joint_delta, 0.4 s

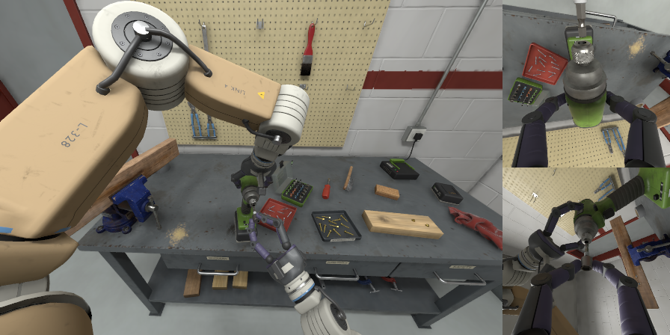R joints 57 1 -121 87 63 -10 -96, 368 164 270, 46 83 31, -36 49 -79, 11, tips 0 -13 145, 0 14 146. L joints 129 3 -130 89 -75 20 108, 476 239 277, 25 37 -89, -57 80 17, 51, tips 0 34 146, 0 -34 147. Torso joints 559. Camera 100 42 627, 74 38 -55, 45 -89 0

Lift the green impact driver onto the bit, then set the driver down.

R501500501497498500503490t500525487i500462476 L504497501497495505497485t500471491i500545480
